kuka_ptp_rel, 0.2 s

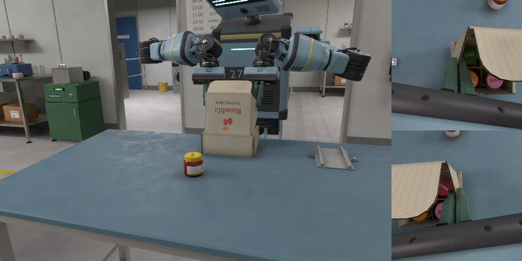R joints 110 29 -88 105 63 -81 67, 556 -85 169, 51 6 -86, 17 -98 3, 2. L joints 97 28 -73 107 54 -91 63, 550 82 168, 52 -8 -85, -17 -99 -1, 2. Torso joints 466. Base. Camera 1516 198 355, -91 -31 -28, -31 95 -3

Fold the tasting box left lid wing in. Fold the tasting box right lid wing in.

R: PTP_REL {A1 -0.87, A2 -0.89, A3 -3.27, A4 6.42, A5 -11.05, A6 -2.92, A7 15.32}
R: GRIP(0.4)
L: PTP_REL {A1 -1.51, A2 -0.60, A3 -3.78, A4 6.06, A5 -11.00, A6 -2.16, A7 12.98}
L: GRIP(0.0)
